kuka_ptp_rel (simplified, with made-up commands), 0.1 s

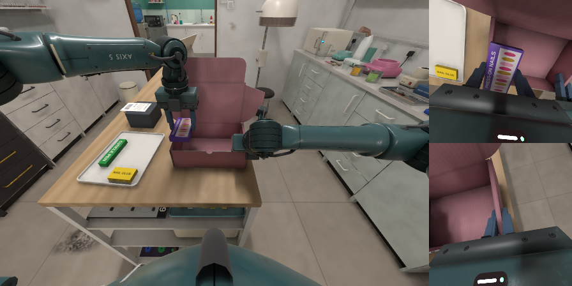R joints 85 37 -93 121 -137 84 -91, 497 -106 896, 66 -1 -75, -2 -100 -1, 9. L joints 112 22 -108 79 -69 85 -130, 522 102 967, 1 0 -100, -5 -100 0, 59. Torso joints 315. Base. Head 0 41. Camera 113 0 1251, 75 0 -66, 0 -100 0

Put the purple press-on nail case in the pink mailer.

R: GRIP(0.0)
L: PTP_REL {A1 -1.83, A2 -2.10, A3 -0.26, A4 -1.51, A5 -0.86, A6 -1.32, A7 0.61}
L: GRIP(56.2)
